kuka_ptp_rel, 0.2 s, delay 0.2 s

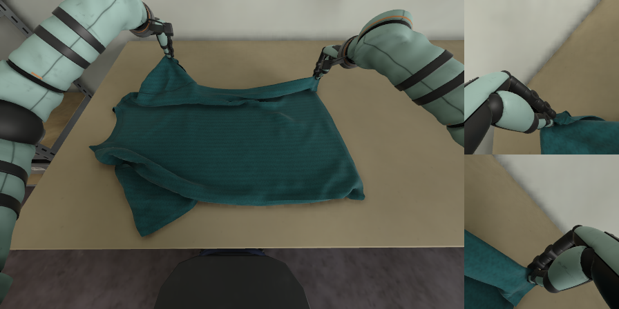R joints 80 66 -44 91 72 -76 66, 721 -272 59, 21 1 -98, 98 0 21, 0, tips 12 33 104, 18 42 105, 3 39 104. L joints 94 51 -46 75 76 -86 64, 760 191 100, 15 -1 -99, -99 4 -15, 0, tips 10 -36 104, 18 -40 105, 2 -42 107. Torso joints 92. Base. Head 0 40. Camera 257 0 363, 49 0 -87, 0 -100 0

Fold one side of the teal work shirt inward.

R: PTP_REL {A1 1.69, A2 -1.61, A3 -0.60, A4 -3.19, A5 1.43, A6 -1.60, A7 -1.11}
L: PTP_REL {A1 1.72, A2 -3.76, A3 -0.37, A4 -8.48, A5 -1.63, A6 3.57, A7 -4.33}
